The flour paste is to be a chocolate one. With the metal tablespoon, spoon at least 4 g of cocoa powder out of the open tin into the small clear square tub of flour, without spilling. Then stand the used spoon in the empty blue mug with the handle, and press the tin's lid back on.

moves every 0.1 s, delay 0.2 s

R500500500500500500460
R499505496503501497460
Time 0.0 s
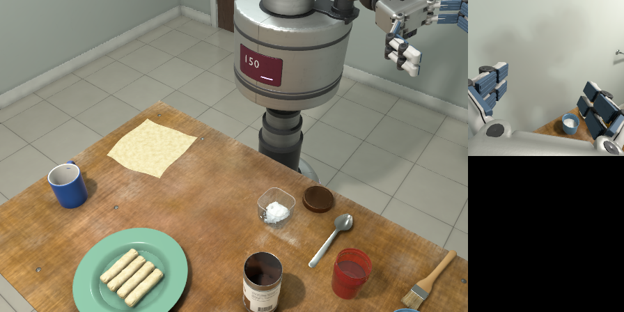C544 R587589403537507407410527466120e551509493

R499514490508502491460
R498521485513504487460
R498523483514504486460
R498522484514505486460
R497523485514505485460
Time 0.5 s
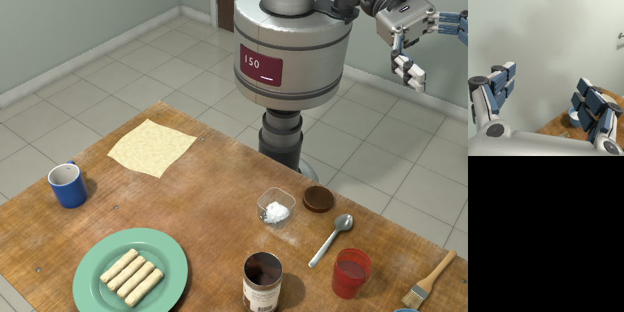C544 R587595398535515408414545475094e552511489

R497522486514506485460
R497523486514506486463
R497523487513507486500
R496523487513507486500
R496523488513507486500
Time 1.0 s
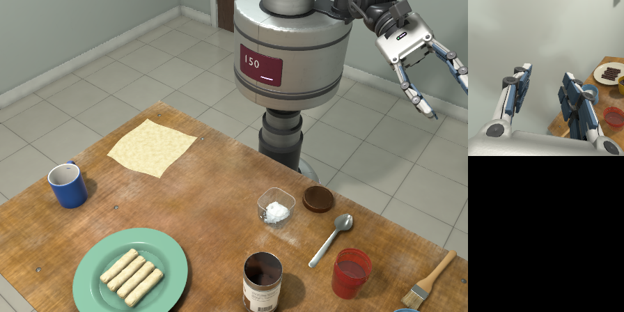C544 R585607390531528409427569497047e553515483

R495522488513508486500
R495523489513508486500
R495522490513509486500
R495523491513509487500
R494522491513510487500
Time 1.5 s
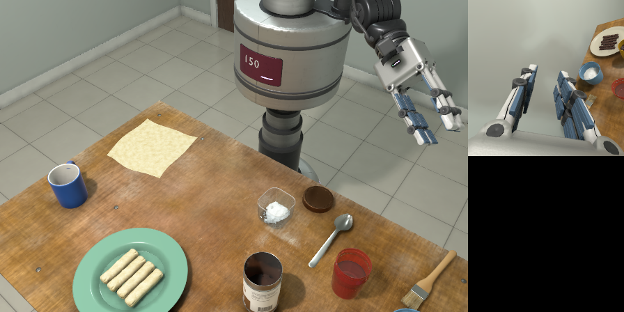C544 R583618384528541413448582522038e553520477

R494522491512510487500
R494522492512511487500
R494522493512511487500
R494521493512511487500
R494522493511512487500
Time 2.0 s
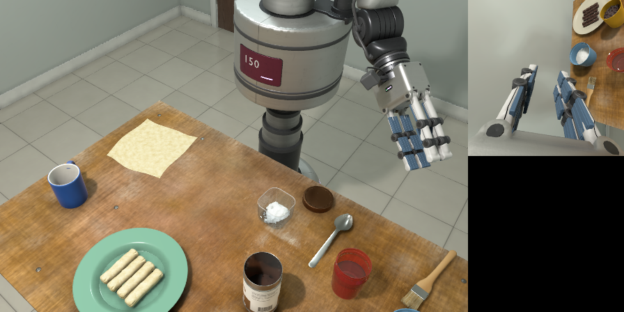C544 R580630380523553419473584547038e554524472

R493522494511512488500
R493522495511513488500
R493520496511513488500
R493521497511513489500
R493520497511513489500
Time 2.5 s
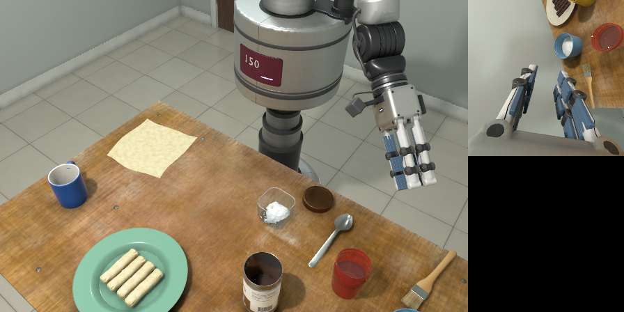C544 R577640377519564425503575566038e553529467

R493520497511514489500
R493520497510515489500
R492520498510515490500
R492520499510515490500
R492520499510515490500
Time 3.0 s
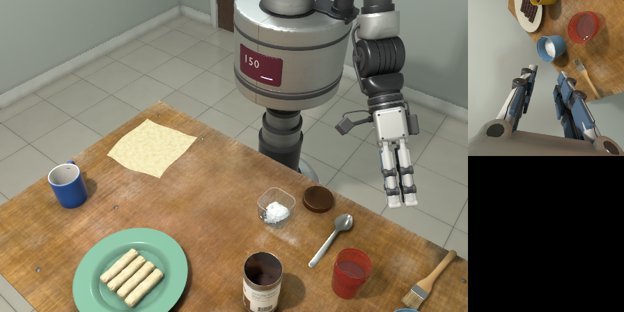C544 R573651376515574434533559573038e553535462

R493520500510515490500
R493519500510515490500
R492518500510516491500
R491518501509516492500
R492518502509517492500
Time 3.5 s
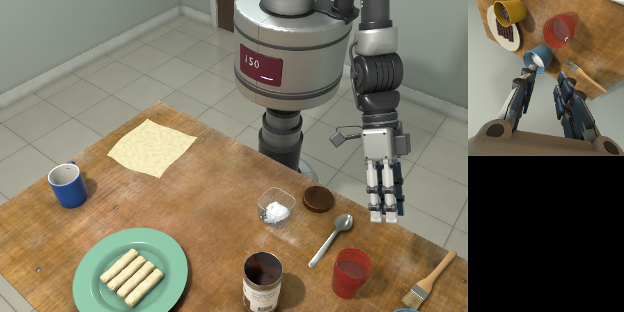C544 R570660375512582444561538569038e552541458

R493517502509516492500
R493515502508514493500
R494513502507513495500
R493514503507514495500
R493516503508517495500
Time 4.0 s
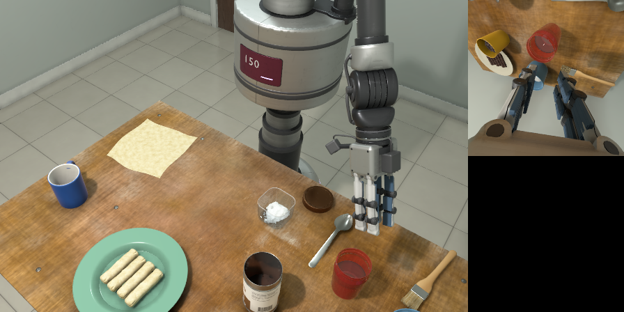C544 R566668376510588454581520555038e551546454

R492517504509518494500
R492516504509518494500
R492515505509518494500
R492515505508518495500
R492515506508518495500
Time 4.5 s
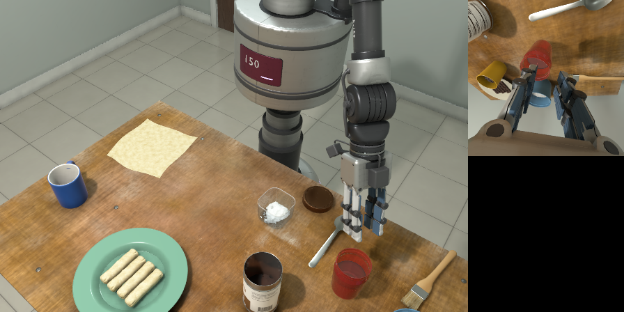C544 R562676378506593465595505530038e549552451

R492515506508519496500
R492514506509519496500
R493514507509519496500
R492514507508519497500
R492513508508518497500
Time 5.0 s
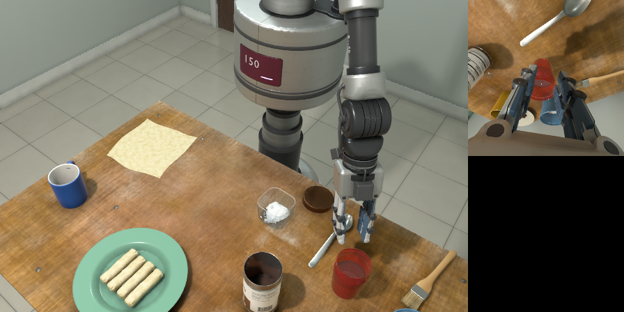C544 R558683381504597478600495498038e548558448

R493513508508518498500
R493512508508519498500
R493512508508519499500
R492512508508519499500
R492512509508519499500
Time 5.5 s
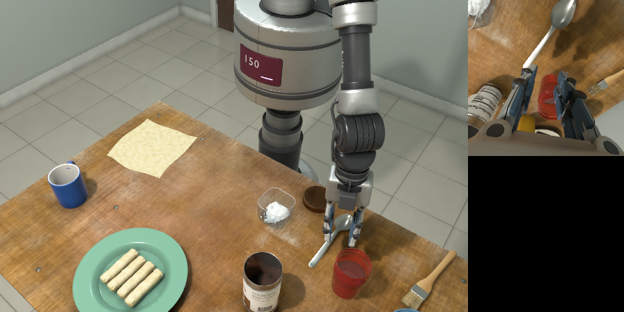C544 R555690385502599490594494465038e546565446

R493513510507519499500
R497522512506516500500
R501532513505513500500
R504533512504508500500
R504526508
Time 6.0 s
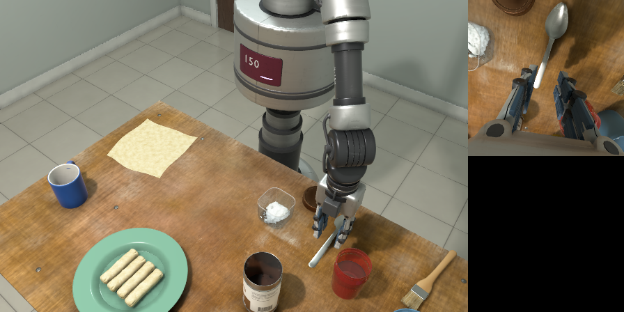C544 R552699391502600502579499439038e545574444

R503514504
hold
hold
hold
hold
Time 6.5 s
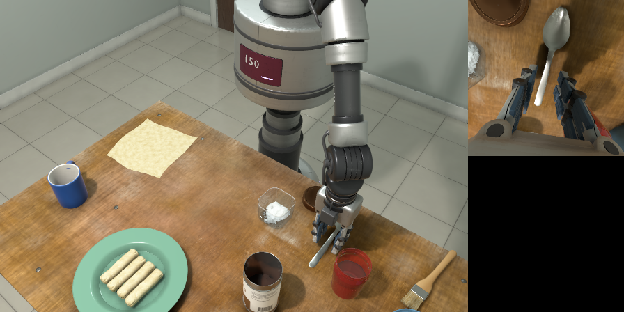C544 R554707393502600503577500437038e546580444

R500508501
R499516502
R499518502
R500513501
R500507500499500500500
hold
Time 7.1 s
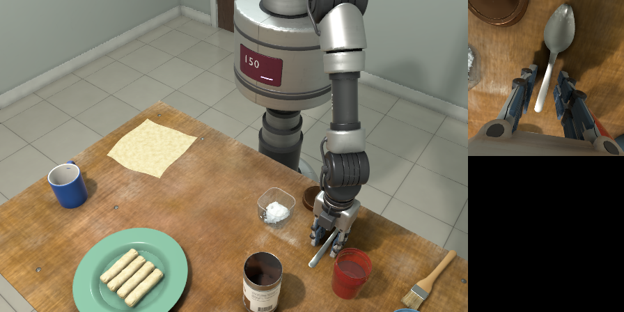C544 R553712393502600503578500437038e546584443

R500503501500500500490
R500503501501500500490
R500503501500500499490
R500503501500500499468
hold
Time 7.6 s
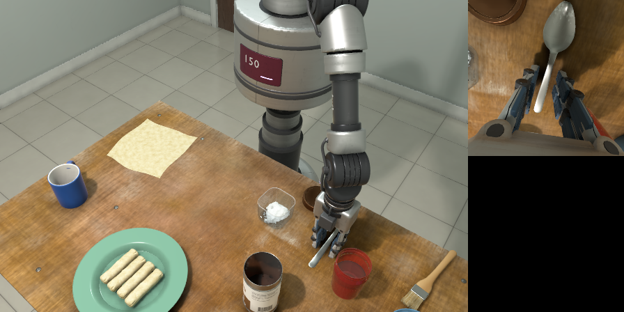C544 R553712393502600502578500437028e546584443

hold
hold
hold
hold
R500502501501500500500
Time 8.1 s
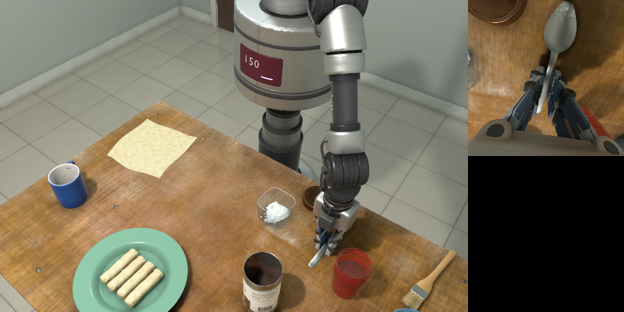C544 R553712393502600502578500437013e546584443

hold
hold
R504494500500507500500
R509486499500515500500
R514484497500520500500
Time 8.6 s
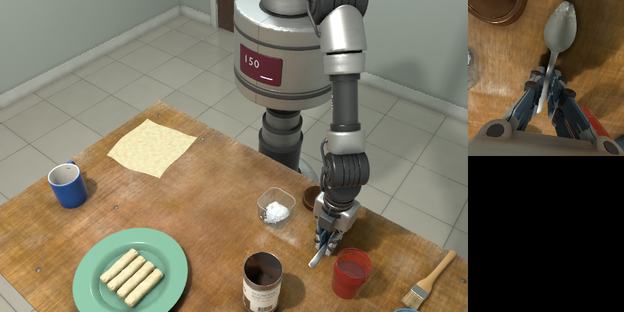C544 R554712394502600502576500435013e546584443

R516489498500520500500
R517496499500520500500
R519498498500520500500
R519499498500520499500
R519500498500520499500
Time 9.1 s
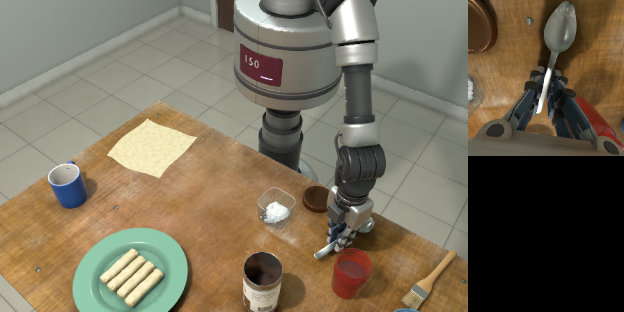C544 R562707392502600501549500413013e551581444

R517500498500520500500
R517500499500520500500
R518500498500520500500
R517501498500520499500
R516505497500520499500
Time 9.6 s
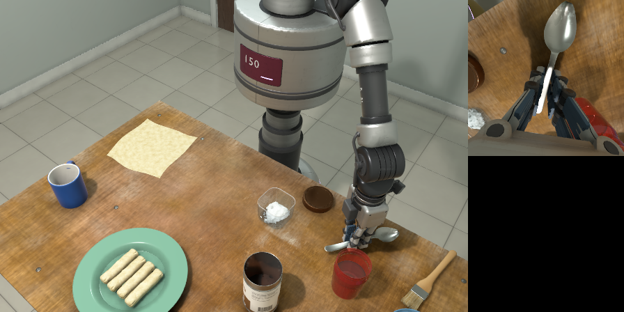C544 R571707392503600500516500401013e556582445

R513509497500520500500
R509512498500515500500
R505512499500510500525
R502508500
hold
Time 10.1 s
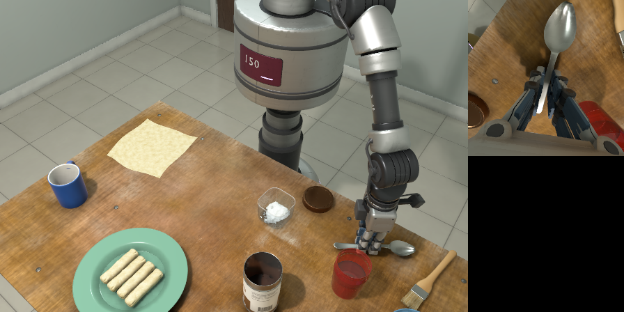C544 R576711391503600500489500401013e559587446

R500500500499500500500
hold
hold
R500501500500500499500
R499499501499500492500
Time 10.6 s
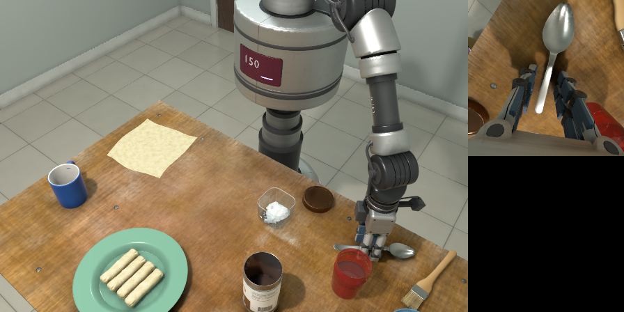C544 R576712391503600499487500401038e559589446

R497497501498500485500
R495496501498500481500
R494495500497500480500
R494495500497500480500
R494495499497500479500
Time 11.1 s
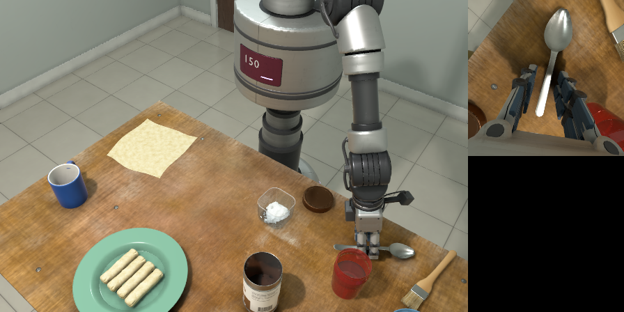C544 R575711391525597497487500401038e550585444

R494496500497500479500
R494496500497500479500
R494496500497500479500
R493497500497500479500
R493497500497500479500
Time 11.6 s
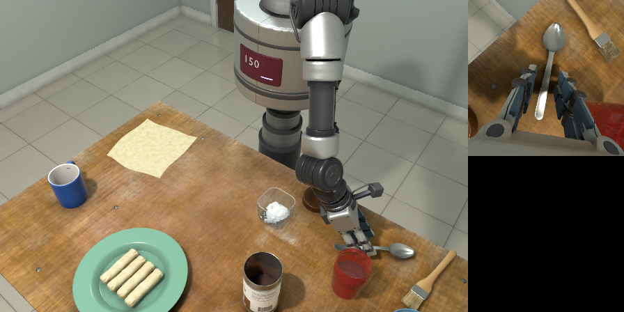C544 R572709391557582492486500401038e536588443

R494498501497500480500
R495498501497500482500
R496499501498500486500
R497499500499501491500
R499500500
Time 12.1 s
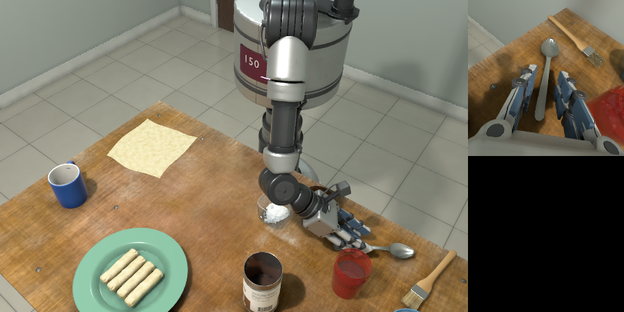C544 R569708392579560489486499401038e524601444

hold
hold
hold
R501506500500498500500
R502510500500497500462
R502510500
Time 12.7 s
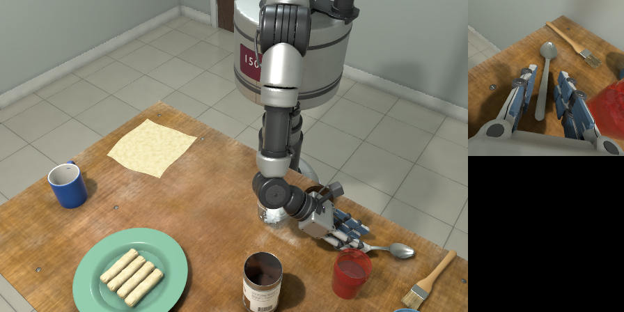C544 R569708391581557488486500401038e524604445

hold
hold
R500503499
hold
R500503500500500501500
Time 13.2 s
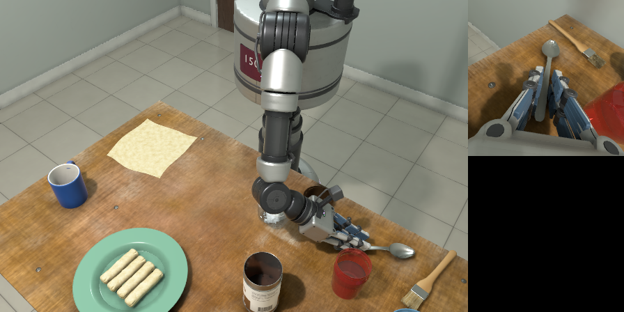C544 R570710391582557490488500401014e524607446

hold
hold
hold
R499488499500500503500
R497472498500499505500
R491454495499499507500
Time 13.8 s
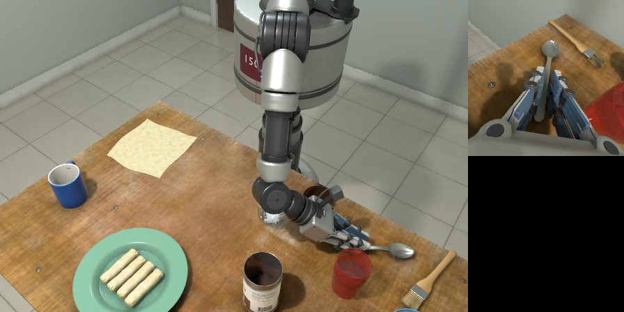C544 R570710392581557490488500401014e524605445

R485448494499498509500
R479446492499498510500
R478447491500498511500
R477447491500499511500
R477447490499499511500
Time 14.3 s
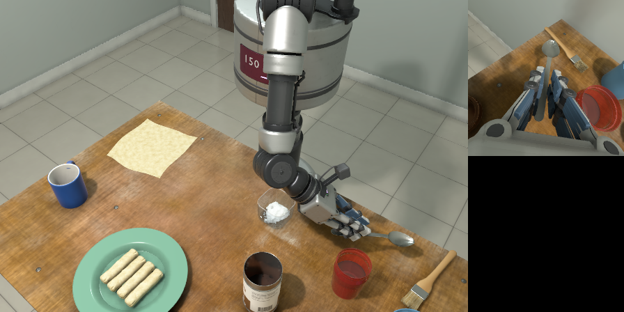C544 R563688389573568491491497400014e523576444

R474449489499498512500
R471451487499497514500
R466457485499497516500
R461464483498498518500
R458474482498498519500
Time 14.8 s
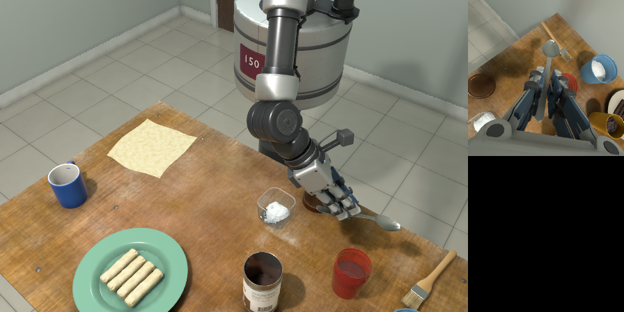C544 R551663383557582492495493400014e523554450

R457480481498498520500
R459485482499497520500
R460486482498498520500
R462488483498498520500
R462489482498498520500
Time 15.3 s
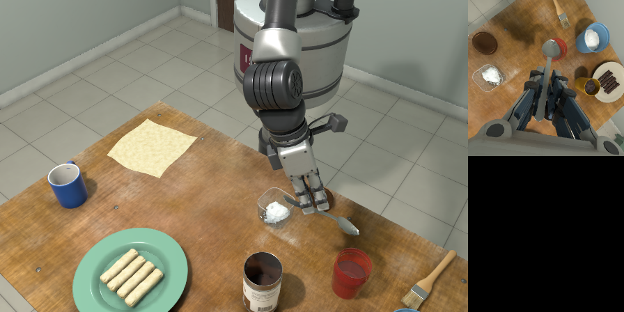C544 R531651375528596491502490401014e523550452

R464491483498497520500
R464493483498497520500
R466494484498497520500
R468495485498498519500
R475496488498498515500
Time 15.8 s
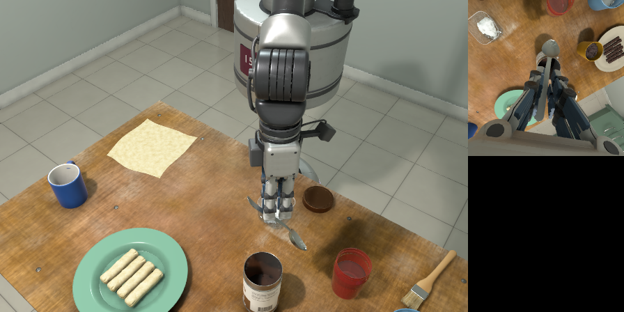C544 R513647367496599489510489401014e525554450

R483499492499499510500
R492499496
R497500499500500502500
hold
hold
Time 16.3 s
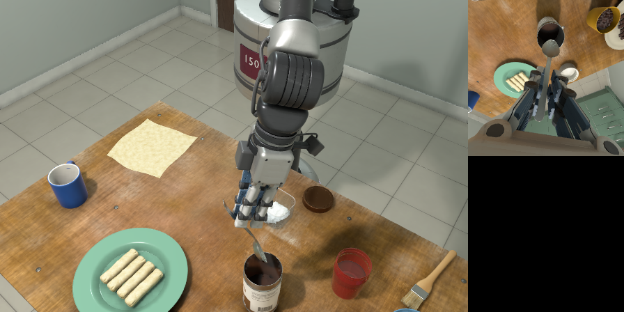C544 R504645363478597486514489402014e526557449

hold
R503515499500500504500
R507530498501500508500
R511546498502500512500
R511550496502500514500
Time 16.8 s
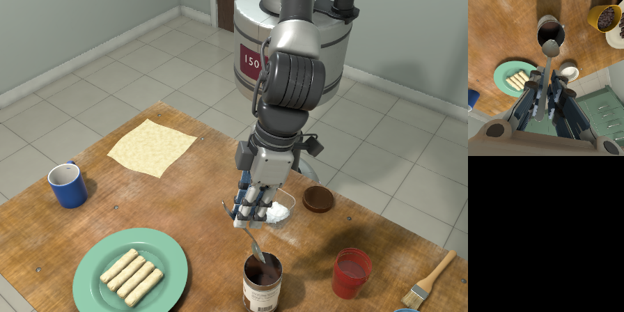C544 R504648363475596487514490402014e528560447

R510550498502500513500
R508543498501500511500
R505532498500500507500
R503524500
R502519500500500501500
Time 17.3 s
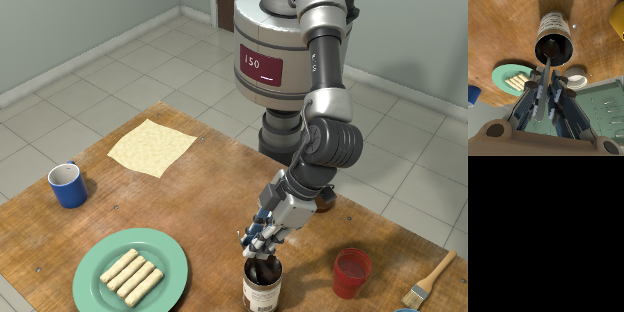C544 R509671361456589490516496401014e537582443

R503518500
R503516499500500498500
R502512499499500496500
R500507500499500493500
R500504501499500491500
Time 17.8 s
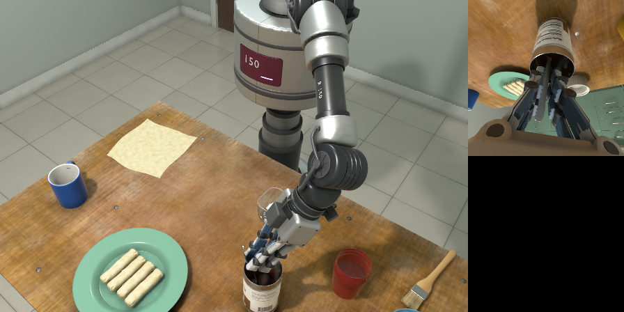C544 R510680361456589490515496401014e537590443

R500500500498500489500
R499498500498500488500
R498497500498500487500
R495496501498500487500
R491494501498499486500
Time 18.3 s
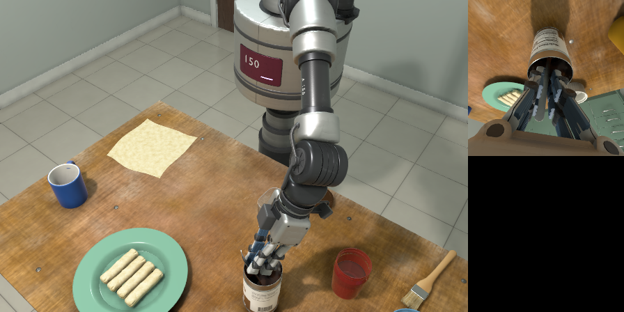C544 R510681361471595487514491401014e531583443

R487489502498500485500
R485483502498500485500
R485476502498500487500
R486472502498500490500
R487469502499500491500
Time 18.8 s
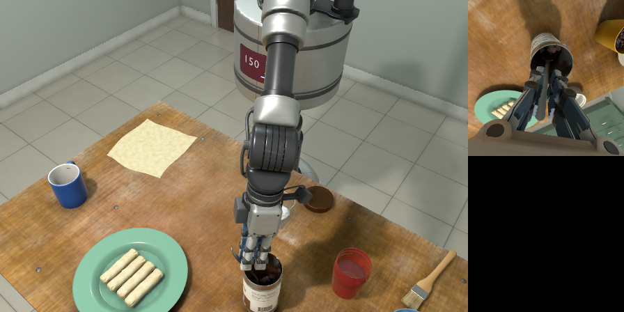C544 R505676362494599484512484402014e520575445

R488467502499500492500
R488466502499500492500
R489465505499501492500
R490469510500502492500
R495479525502507493500
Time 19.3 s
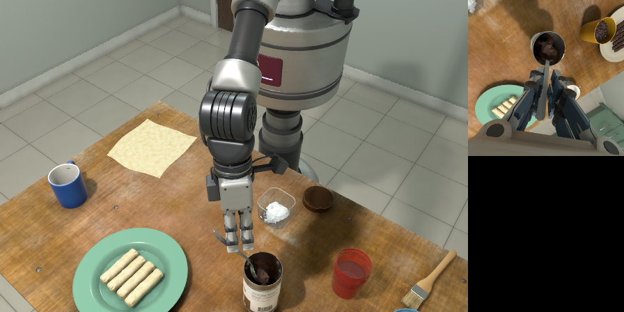C544 R498660363509598481509480402014e512565449

R500492541504511494500
R505500551505514495500
R506503553506515495500
R509507553506515496500
R510509553507514498500
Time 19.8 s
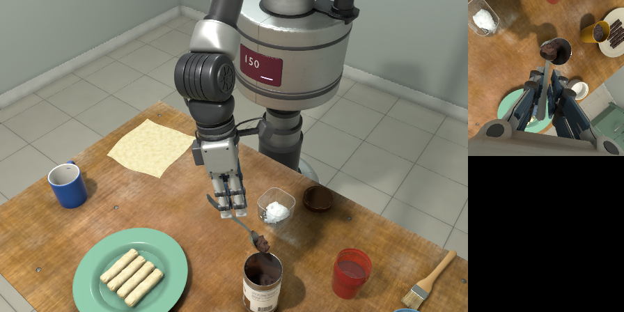C544 R498653379517597483491484402014e509546457

R512510550507512501500
R513512547507511503500
R515514543507510505500
R517516541508510506500
R518516540508509507500
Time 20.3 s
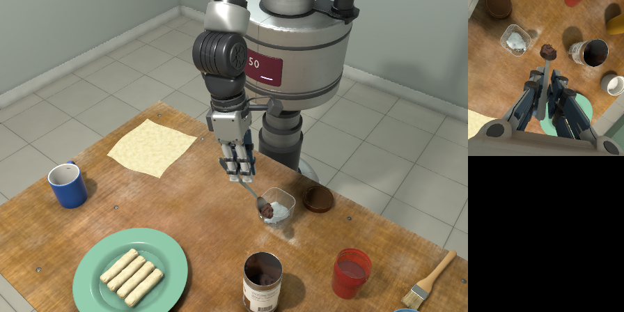C544 R503658404513598489469493405014e513534464

R517516538507509507500
R513513530506507506500
R509509521504505504500
R504504510
R502502505501501500500
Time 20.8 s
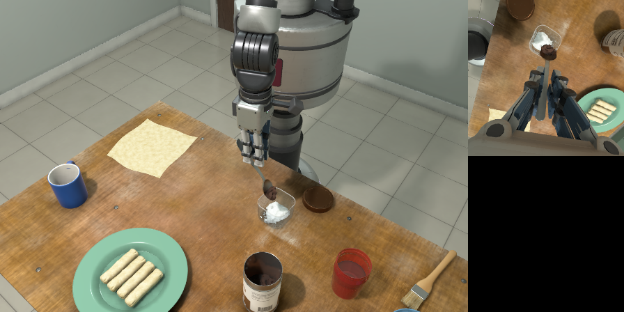C544 R510665422501600499456500410014e520531464

R500500500
hold
hold
hold
hold
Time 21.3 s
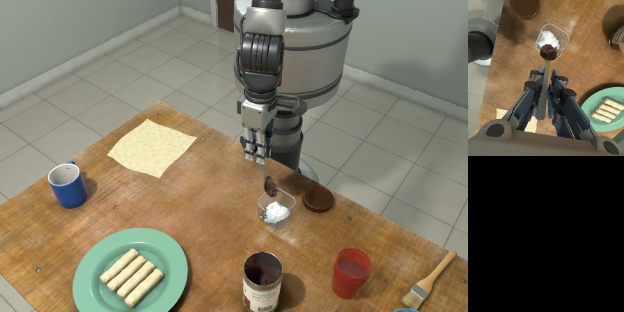C544 R511666424501600500455501411014e520531464

R502500499501500501500
R509504496503500506500
R517508491505501512500
R523511488507501517500
R524511486507501518500
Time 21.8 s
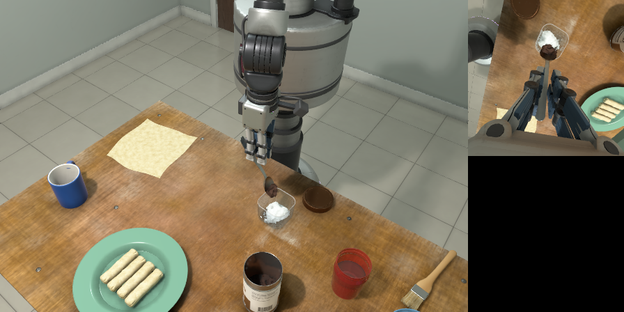C544 R513667423496600503455501411014e525533462

R522509487508501518500
R520507489508500517500
R519504490508500517500
R518504491508500517500
R517504491508500517500
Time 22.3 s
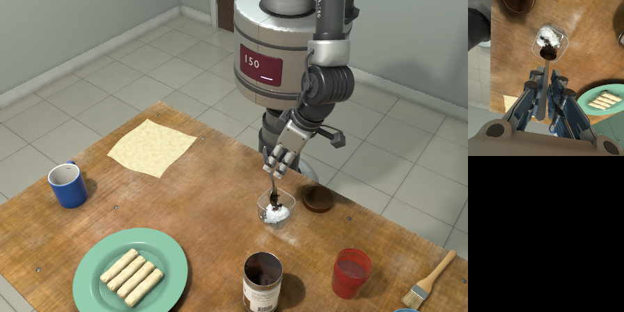C544 R524672417467593516454499411014e543546453

R517506491508500516500
R516507491508500516500
R515509492509500516500
R513509494508500515500
R511508495506500512500
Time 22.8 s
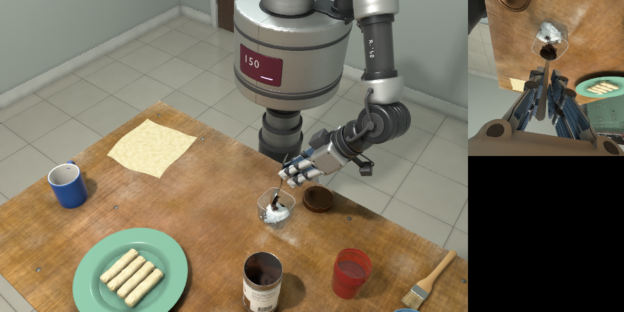C544 R532674412442576529454498411014e557568448

hold
R501502499501499502500
R500500500
hold
hold
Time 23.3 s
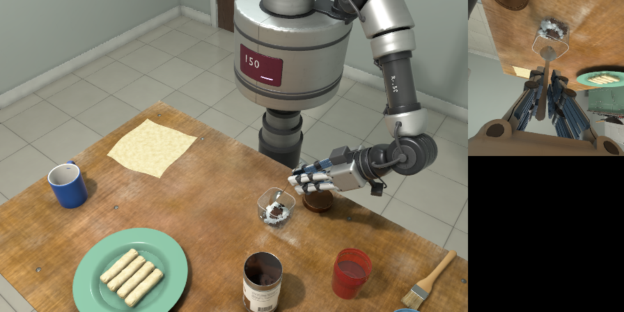C544 R536677410432565534454498411014e562580447

hold
hold
R499498501500500499500
R493490503497500494500
R487480506493501487500
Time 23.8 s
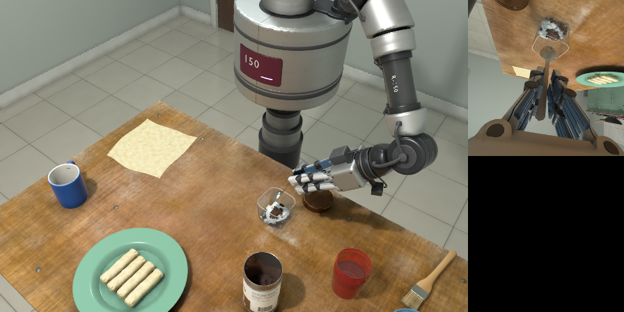C544 R536677410432565533455498411014e562579447

R483473508491501483500
R482472510491501482500
R482472508491500482500
R480469503491499482500
R480462493492496484500
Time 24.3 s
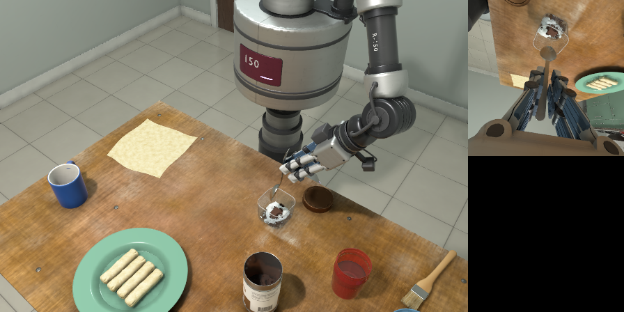C544 R529666414450583524454498411014e549549453

R480457480493494486500
R481459467494491489500
R481469458495489492500
R482483450496487495500
R484495445497487497500
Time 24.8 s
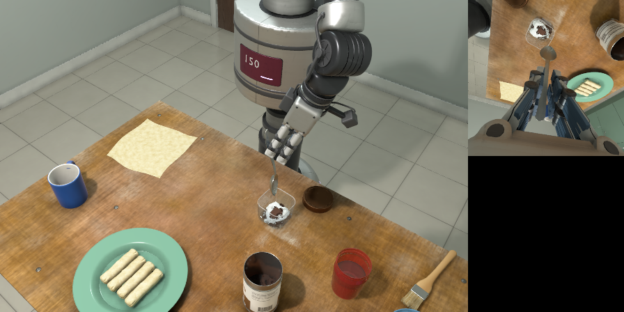C544 R520648405471595509462497407014e536533461

R484501442497486498500
R484502442497486499500
R484501444496487499500
R485501447496488499500
R488502458497490499500
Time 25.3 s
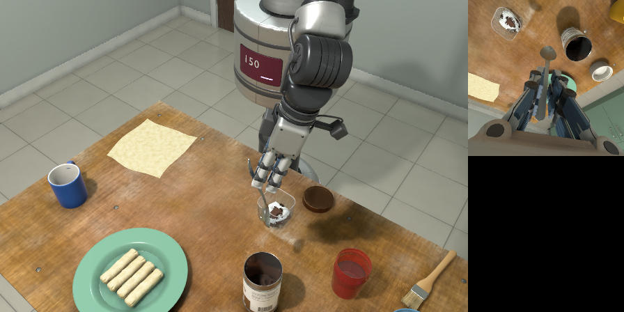C544 R511645378476597499484495401014e531549452

R492502471498493499500
R497501485498496500500
hold
hold
hold
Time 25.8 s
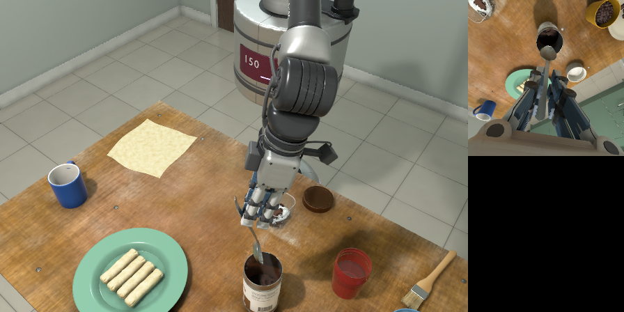C544 R507646362478597492497491400014e528562447

R501516499501500502500
R502533499502500504500
R504551499503500506500
R504554497502500507500
R504549499502500506500
